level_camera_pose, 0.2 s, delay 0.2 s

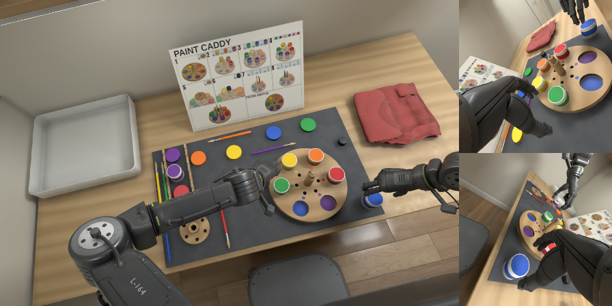R 356 794 204, 0 100 0, -99 0 13, 67, tips 13 -1 105, 20 79 106, 5 79 106, -8 34 56, -18 33 50. L 37 768 238, -3 100 0, -63 -1 -77, 61, tips 13 -2 105, 20 -76 105, 5 -76 105, -8 -34 53, -18 -33 47. Base. Camera 894, -8 91 40, 100 9 0
R589699301500600500401500513067t500500500i500500500m500500500r500500500l500500500 L509692310497600500437499423061t500500500i500500500m500500500r500500500l500500500 B500500500

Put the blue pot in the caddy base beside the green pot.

R589701300500600499401500513067r500500499l499500499 L483680305499600500431499428061t500501500r500500503l501500502
